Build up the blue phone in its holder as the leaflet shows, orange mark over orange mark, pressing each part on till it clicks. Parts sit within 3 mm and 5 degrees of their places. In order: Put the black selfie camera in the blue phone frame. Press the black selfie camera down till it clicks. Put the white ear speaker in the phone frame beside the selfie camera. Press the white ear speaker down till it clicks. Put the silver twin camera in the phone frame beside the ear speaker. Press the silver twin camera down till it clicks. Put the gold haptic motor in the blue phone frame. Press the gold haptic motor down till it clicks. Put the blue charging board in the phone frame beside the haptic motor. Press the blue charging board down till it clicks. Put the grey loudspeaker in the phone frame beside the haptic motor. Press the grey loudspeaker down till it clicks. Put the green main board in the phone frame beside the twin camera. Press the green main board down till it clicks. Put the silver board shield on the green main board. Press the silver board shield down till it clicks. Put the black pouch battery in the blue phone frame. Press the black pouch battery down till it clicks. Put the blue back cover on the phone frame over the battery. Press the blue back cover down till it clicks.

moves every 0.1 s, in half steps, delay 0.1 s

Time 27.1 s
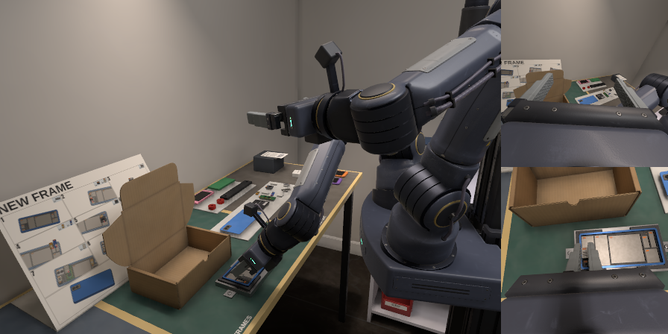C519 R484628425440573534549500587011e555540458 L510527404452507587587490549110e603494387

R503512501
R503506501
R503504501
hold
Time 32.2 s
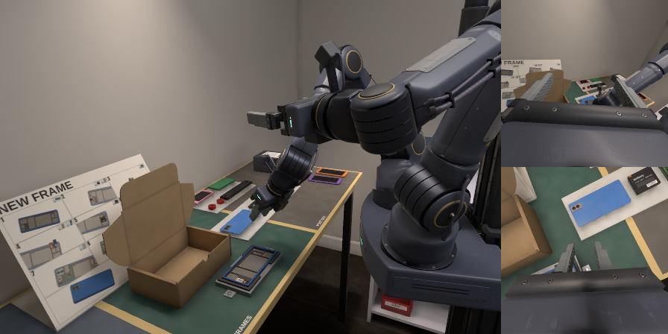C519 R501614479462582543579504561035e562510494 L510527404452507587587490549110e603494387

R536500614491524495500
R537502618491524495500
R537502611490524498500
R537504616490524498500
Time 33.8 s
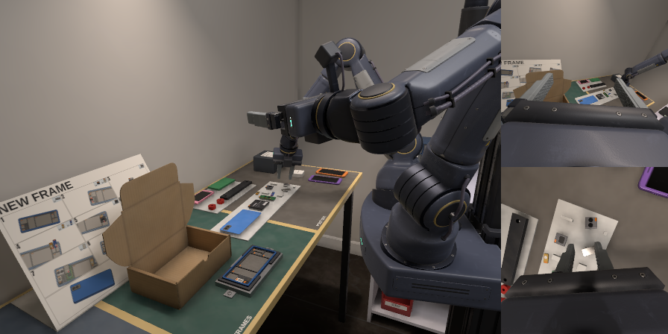C519 R530624578493594532599511492035e581507546 L510527404452507587587490549110e603494387

R518522556497512504500
R510514529498506501500
R505508511
hold
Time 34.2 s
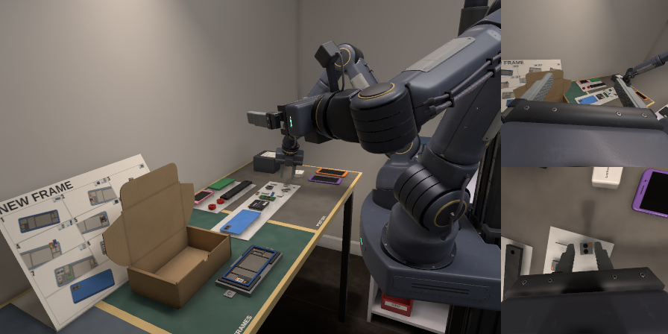C519 R533628586494595531598511486035e581510550 L510527404452508587587490549110e603494387

R502500499
hold
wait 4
R503498496
hold
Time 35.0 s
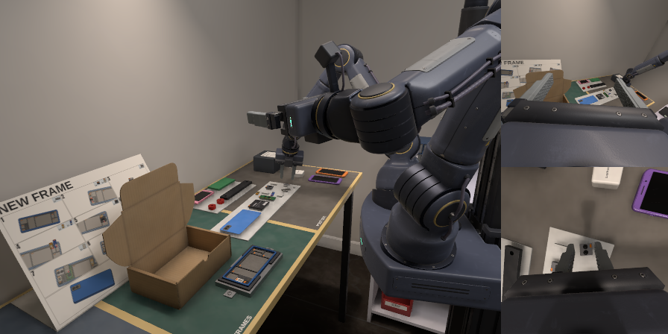C519 R533629586494595531598511486035e581510550 L510527404452507587587490549110e603494387

hold
hold
R502510499499500503500
R502518499
R503520501498500501500
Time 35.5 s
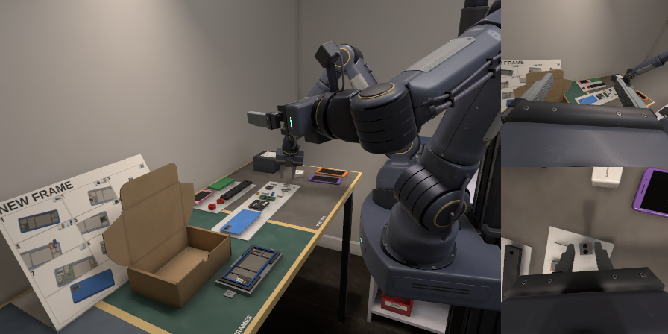C519 R533630585493595530598512486035e580511550 L510527404452507587587490549110e603494387

R500518500
R500514500
R500508500
hold
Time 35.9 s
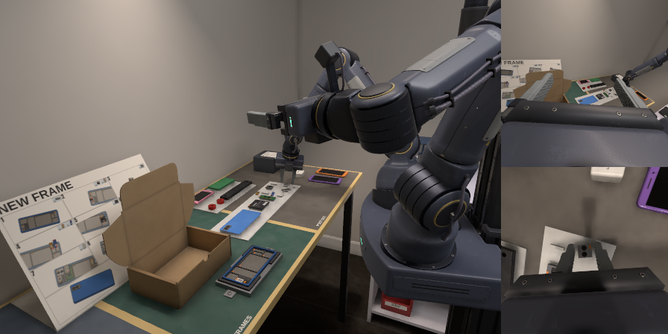C519 R533634586493595530598512486035e578513551 L510527404452507587587490549110e603494387

R502500499
R502500499500500500487
hold
hold
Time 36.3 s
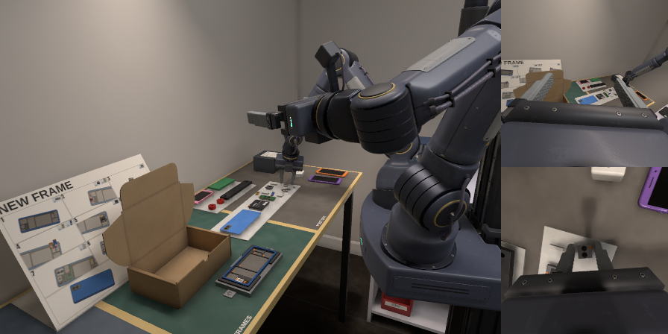C519 R533634586493595530598512486028e577513551 L510527404452507587587490549110e603494387

hold
hold
hold
R502488499
R500476496500496500500
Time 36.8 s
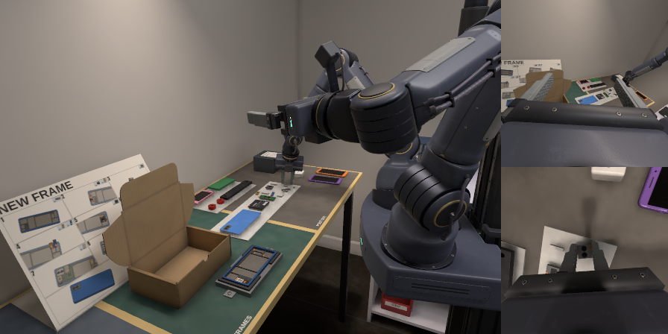C519 R533633586493595530598512486025e578513551 L510527404452508587587490549110e603494387

R497464481500490500500
R491454464502484499500
R479446435504468498500
R471448409506456499500
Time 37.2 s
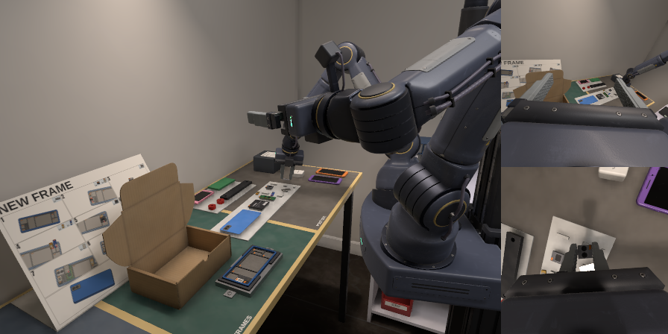C519 R530624578489595530599512500025e584507547 L510527404452507587587490549110e603494387

R467456396508448498500
R467466391506448499500
R465472388506444499500
R464478386507444501500
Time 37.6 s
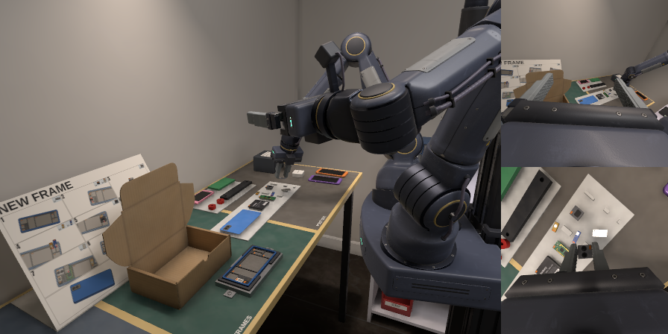C519 R522616554478593528591509540025e587502540 L510527404452507587587490549110e603494387

R464484386507444501500
R464488386505444502500
R464490386506442504500
R463492384504442505500e476498469
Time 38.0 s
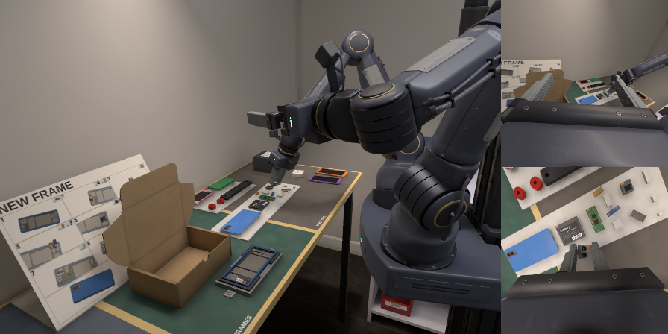C519 R513613526464591520562507578025e583501535 L510527404452507587587490549110e603494387

R464494386504442505500e472502469
R463494382505442506500e467506474
R463496382504442507500
R463498382504442507500
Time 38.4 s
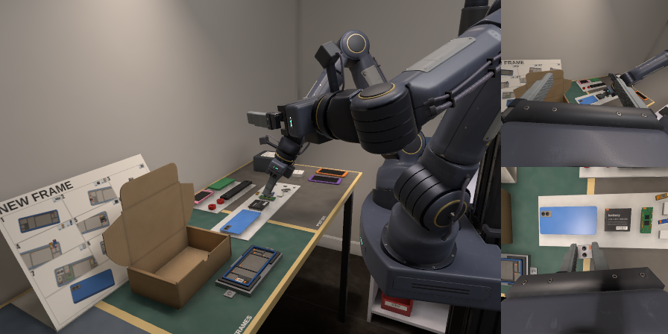C519 R506612503456589508527505596025e576503529 L510527404452507587587490549110e603494387

R463502382502442508500
R463502382502440508500
R464504386502442508500
R464506386500444509500
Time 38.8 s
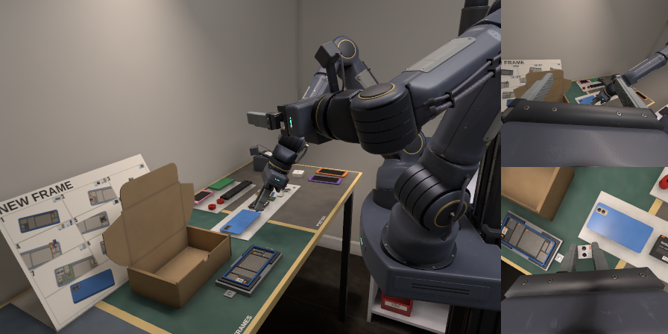C519 R497613477452587488482503598025e565508524 L510527404452507587587490549110e603494387

R464508386497444508500
R463512387497442508500
R463514387497442508500
R464518386497442508500
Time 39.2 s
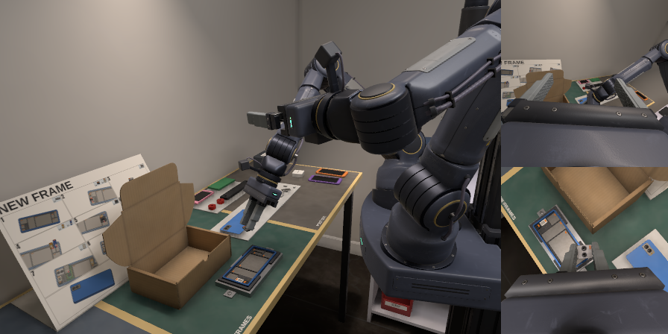C519 R489616452457584468442502582025e551521523 L510527404452507587587490549110e603494387

R465526388497444508500
R467530396495448507500
R474532424495460504500
R484530454497474504500
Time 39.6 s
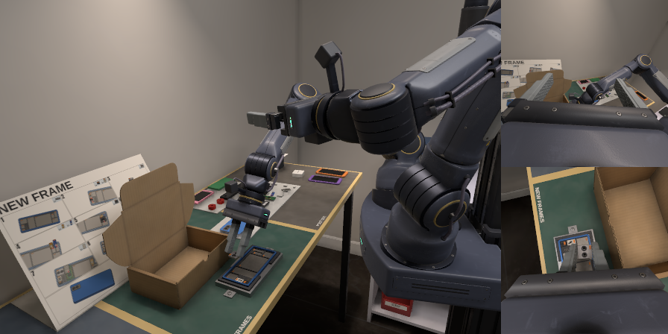C519 R481623430469582451416500555025e537544520 L510527404452507587587490549110e603494387

R494522478
R499512494498496501500
R502504499
hold
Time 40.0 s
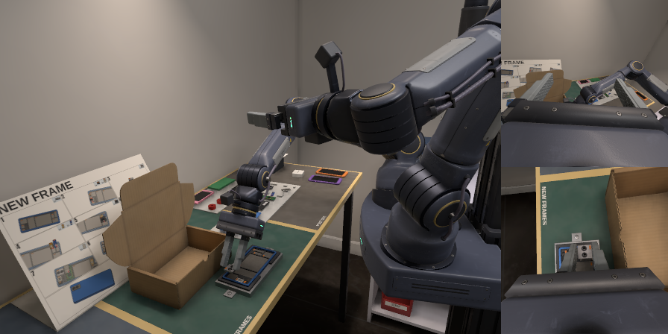C519 R480626426471581449413500549025e535550519 L510527404452507587587490549110e603494387

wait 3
R502498504
R503498505
hold
hold
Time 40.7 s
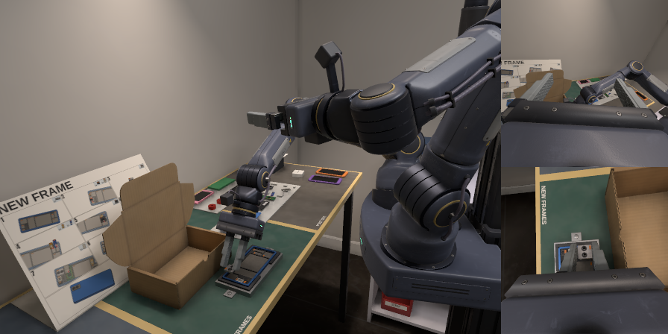C519 R480626427471581449413500549025e535550519 L510527404452507587587490549110e603494387

hold
R503508501
R503518501
R504518503
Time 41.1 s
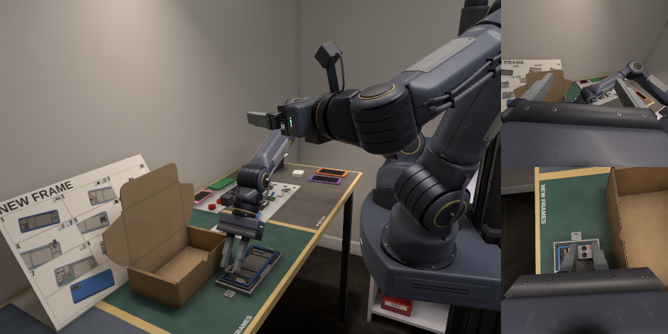C519 R480628427471581449413500549025e535551519 L510527404452507587587490549110e603494387

R502512504
R501506502
R501504502
hold
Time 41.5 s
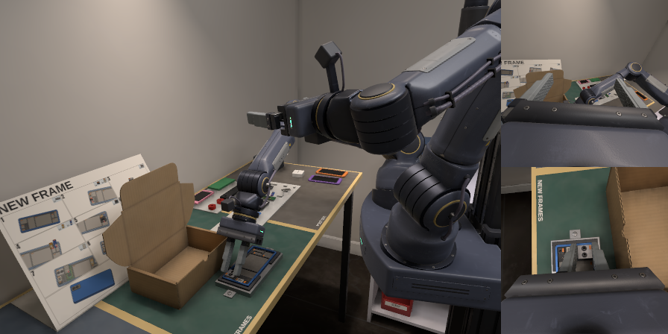C519 R480631427471581449413500549025e534552519 L510527404452507587587490549110e603494387

R503500501498500501510
R503498501498500501505
hold
R503498501
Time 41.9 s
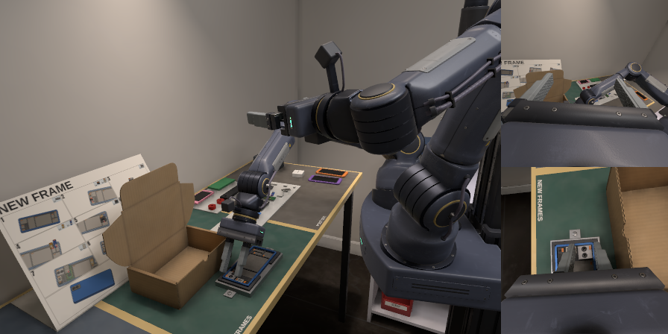C519 R480631427471580448413500549035e534552519 L510527404452507587587490549110e603494387

hold
hold
hold
R503494501
R503492501
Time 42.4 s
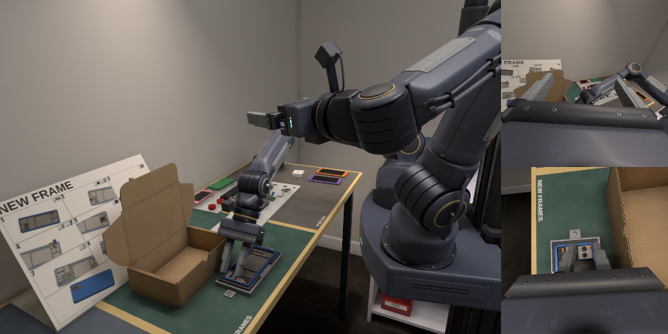C519 R480631427471580448413500549030e535552519 L510527404452507587587490549110e603494387

hold
R503496501
hold
hold
R501498502500500500477
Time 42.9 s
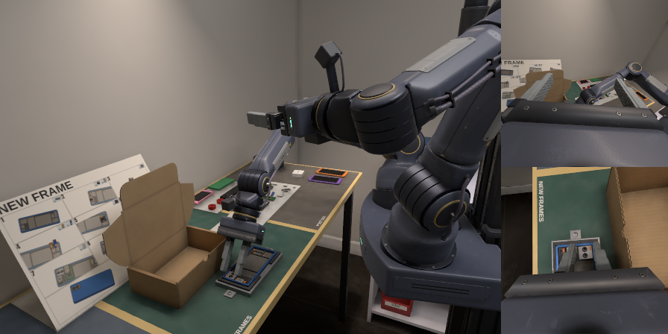C519 R481630427471580448413500549030e535552519 L510527404452507587587490549110e603494387

hold
hold
hold
hold
hold
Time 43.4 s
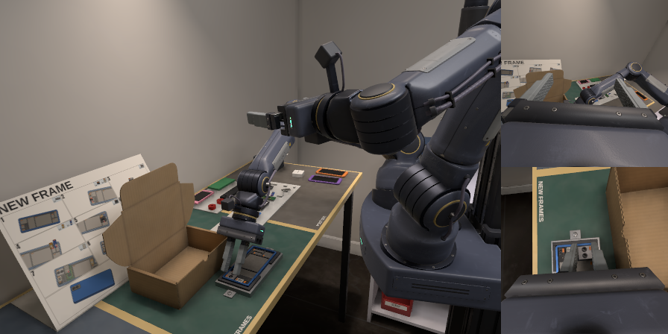C519 R480630427471580448413500549009e535552519 L510527404452507587587490549110e603494387

R503498501500500500495
hold
hold
R503502501
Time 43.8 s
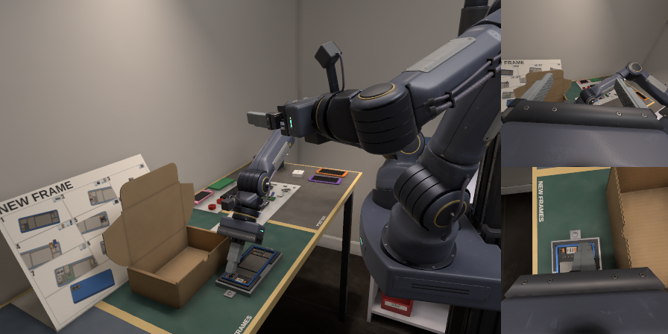C519 R480630427471581448413500549000e535552519 L510527404452507587587490549110e603494387

R503508501
R503512501
R501512502
R502516504
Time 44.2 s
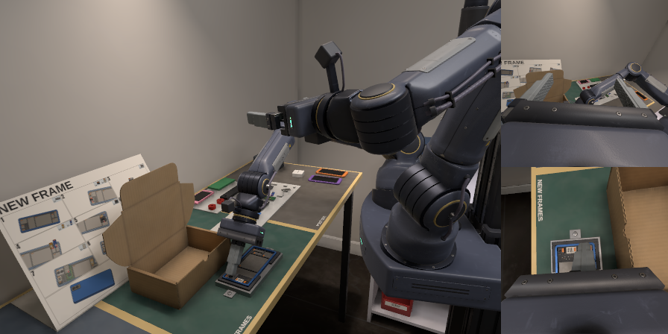C519 R480631427471580448413500549000e534553519 L510527404452507587587490549110e603494387

R502520504
R502522504
hold
R504514503
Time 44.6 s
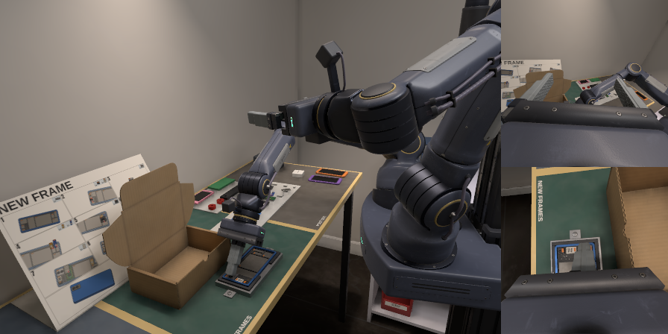C519 R480631427470579447413500549000e534553519 L511527404452507587587490549110e603494387

R504508503
R504504503
R503502501
hold
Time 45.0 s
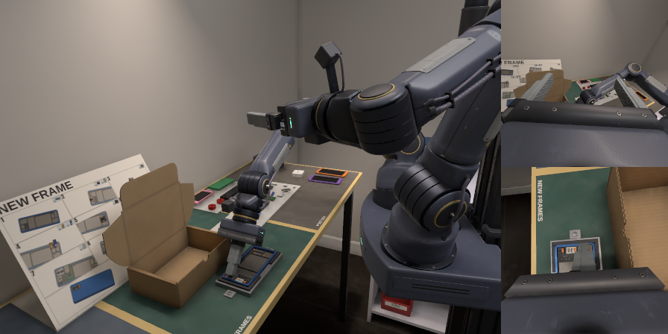C519 R480631427471580448413501549000e534553519 L510527404452507587587490549110e603494387

hold
R504508503
R504514503
R504520503
R504526503
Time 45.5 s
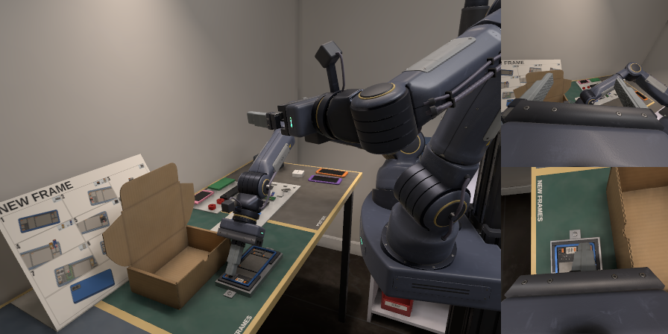C519 R480631427470580448413500549000e534553519 L511527404452507587587490549110e603494387

R504528503
hold
R504520503
R504510503
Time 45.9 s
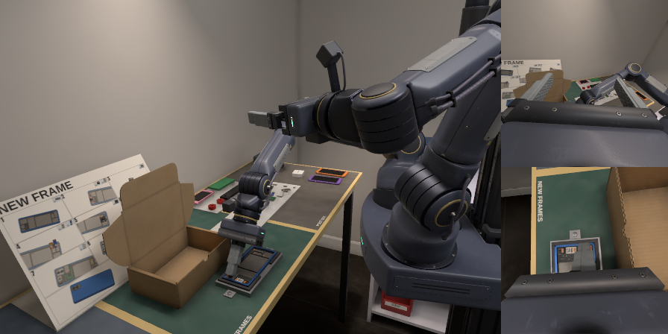C519 R480631427470579447413500549000e534553519 L511527404452507587587490549110e603494387

R501504502
R501500502
hold
R503500501
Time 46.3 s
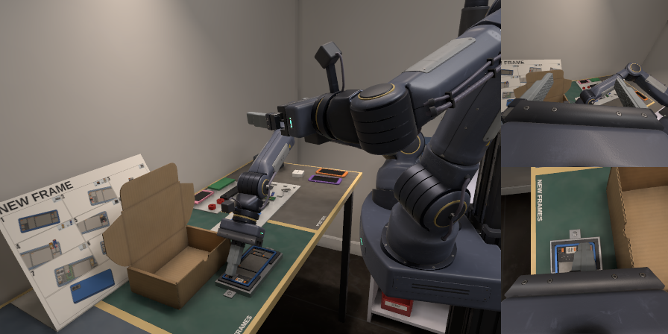C519 R480631427471580448413501549000e534553519 L510527404452507587587490549110e603494387

hold
hold
R504486505
R505472511501498502520
R506460526503498501500
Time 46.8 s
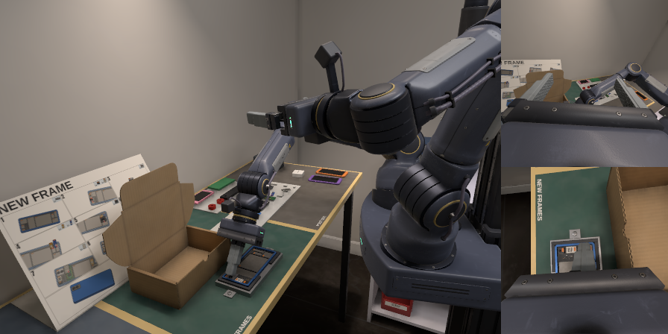C519 R481630427471581448413500549000e535551520 L510527404452507587587490549110e603494387

R512458543504498498500
R524458566503496496500e525466557
R534464588505496497500e533466573
R543472597507496496500e541468580
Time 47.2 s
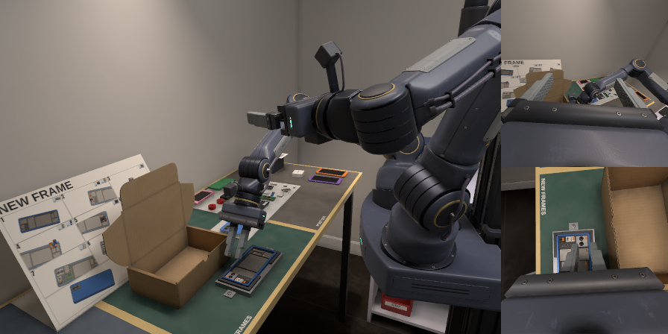C519 R484621439473582450412500547020e540544532 L510527404452507587587490549110e603494387

R547480597507494496500e545474578
R549488596507494496500e548480576
R550490598506494495500e552482575
R549494601506494495500e556486573
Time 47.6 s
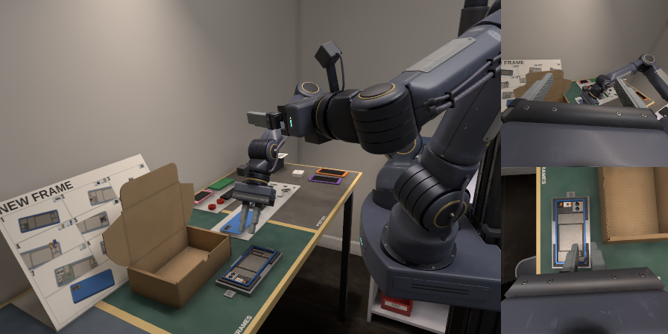C519 R494617460477585454410499544020e551539549 L510527404452507587587490549110e603494387

R546496602507494496500
R540500605507494496500
R535502603507494496500
R526504608507494496500
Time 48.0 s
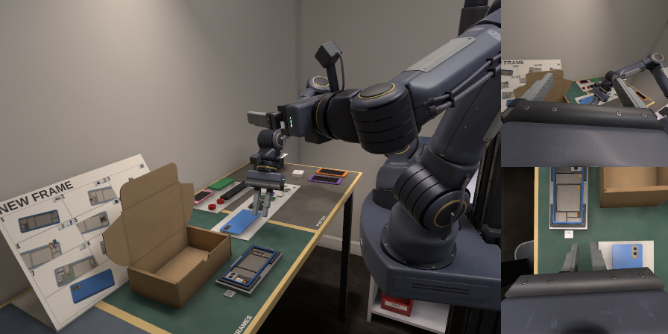C519 R503617485481589458408500540020e565537564 L510527404452507587587490549110e603494387

R518506605509494496500
R509508605509496496500
R503508606507496496500
R497510608508494498500
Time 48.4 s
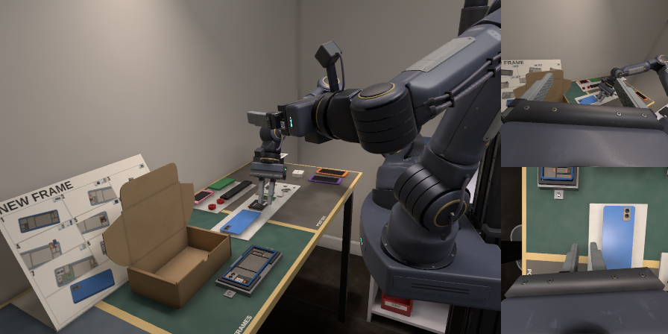C519 R506619509485591462407500536020e575540573 L510527404452507587587490549110e603494387

R492510606508494498500
R487512605507494496500
R482514604507496496500
R484516604508496498500
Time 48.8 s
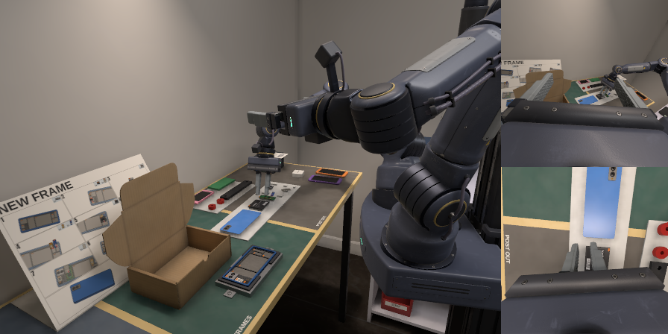C519 R503621532489594466405500532020e580545578 L510527404452507587587490549110e603494387

R487516605508494498500
R488520604508494498500
R492524602508496498500
R499522576506498499500
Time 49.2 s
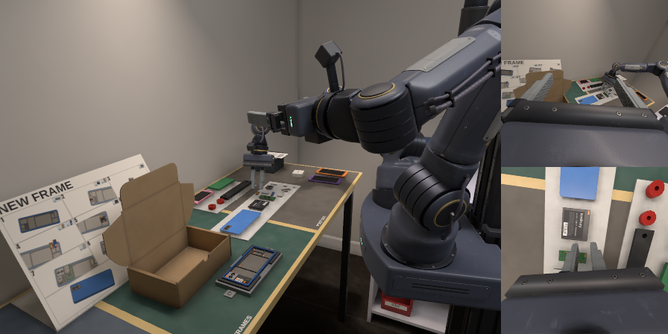C519 R500625552491595470404500529020e580550580 L510527404452507587587490549110e603494387

R503520552506498499500
R502514528
R501508511
R501504502
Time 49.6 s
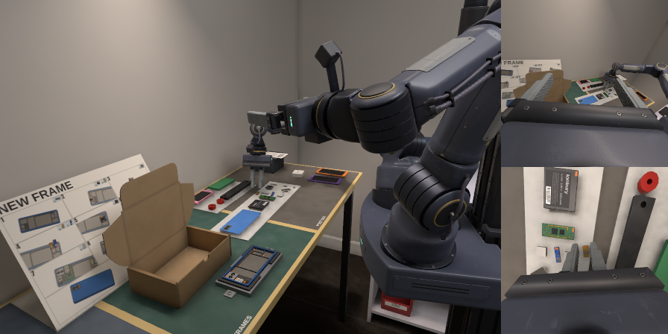C519 R500629563492596473404500527020e580553581 L510527404452507587587490549110e603494387

hold
hold
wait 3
R501498497
hold
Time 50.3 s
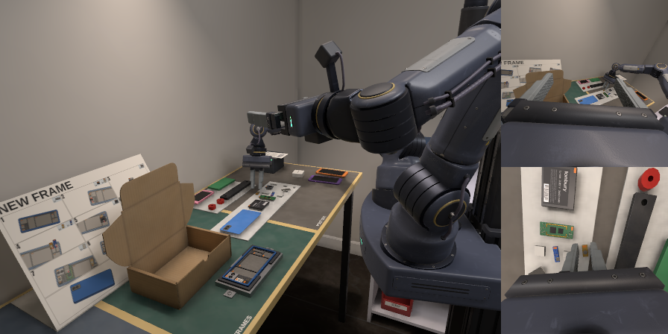C519 R500630563492596474404500527020e580553581 L510527404452507587587490549110e603494387

hold
hold
R501508497500498500500
R500518496
R501520497500498500500
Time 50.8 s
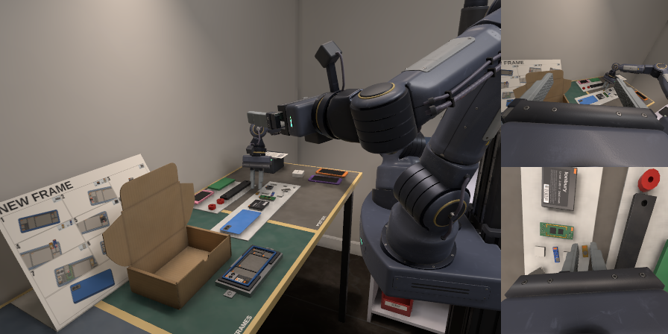C519 R500631562493596473404500527020e579554581 L510527404452507587587490549110e603494387

R502516499
R504512498
R502508499
R502504499
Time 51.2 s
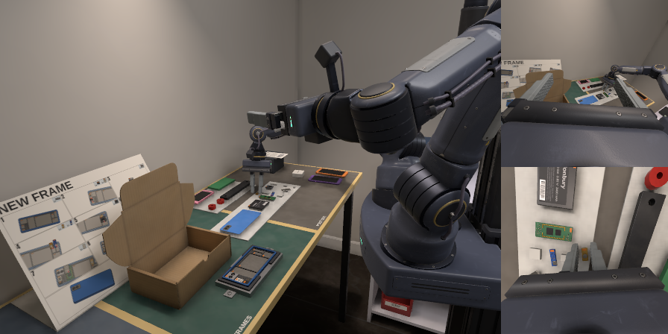C519 R500635562493596473403500526020e579556581 L510527404452507587587490549110e603494387

hold
R502498499500500500489
hold
hold
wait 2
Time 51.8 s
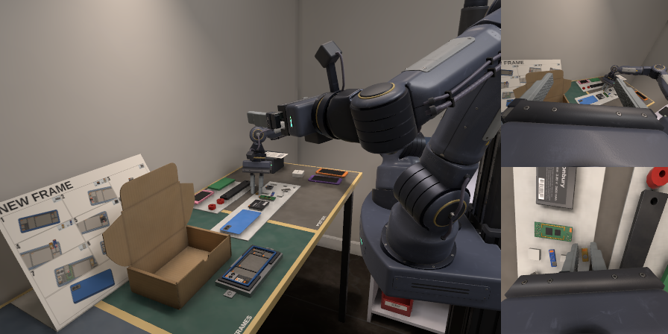C519 R500635562493596473403500526020e579556581 L510527404452507587587490549110e603494387

hold
hold
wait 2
R502500499500500500497
hold
